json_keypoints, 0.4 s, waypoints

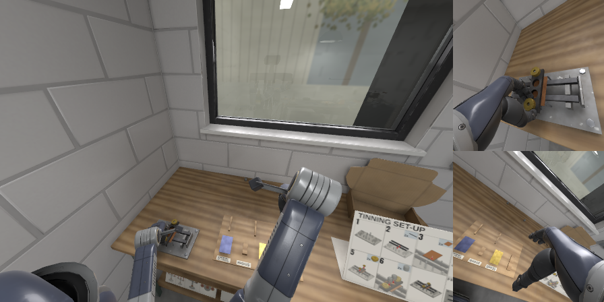R 466 -38 398, 0 0 -100, 100 0 0, 96, tips 15 -12 123, 21 106 124, 4 106 125, -13 107 122, -28 104 102. L 413 442 72, 1 2 -100, -79 -62 -1, 23, tips 15 -29 124, 24 -66 125, 6 -67 125, -10 -42 57, -22 -41 52. Base. Camera 119 31 803, 82 27 -51, 31 -95 0
{"right": {"points": [466.6, -38.0, 518.3, 408.3, -38.2, 398.5, 524.3, -38.2, 398.2], "thumb": [14.9, -12.0, 123.1], "index": [21.1, 105.6, 124.2], "middle": [3.9, 106.3, 125.3], "ring": [-12.5, 106.7, 121.6], "little": [-28.1, 104.4, 102.2]}, "left": {"points": [412.4, 440.2, 191.5, 396.3, 429.0, 71.2, 429.9, 455.2, 71.8], "thumb": [15.4, -29.0, 124.0], "index": [23.5, -66.0, 125.0], "middle": [5.9, -67.2, 125.1], "ring": [-10.3, -41.8, 56.8], "little": [-21.6, -41.0, 51.7]}, "base": [0.0, 0.0, 0.000]}

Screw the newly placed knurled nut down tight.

{"right": {"points": [466.3, -38.2, 518.4, 408.1, -38.4, 398.5, 524.1, -38.4, 398.3]}, "left": {"points": [410.7, 443.9, 191.4, 398.5, 445.3, 71.3, 426.3, 444.4, 71.6], "thumb": [13.4, -37.0, 122.0], "index": [22.6, -60.3, 123.5], "middle": [6.0, -61.5, 122.8], "ring": [-10.6, -42.1, 56.5], "little": [-21.6, -42.0, 50.7]}}
